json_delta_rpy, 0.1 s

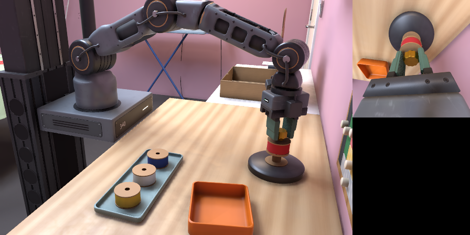R 659 -114 104, 0 0 -100, 82 57 -1, 32. Base. Camera 657 -873 426, -31 88 -37, 94 34 0

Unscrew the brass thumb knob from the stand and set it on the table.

{"arm": {"rotation": {"roll": 0.1, "pitch": 0.0, "yaw": 11.8}, "grip": 0.24}}
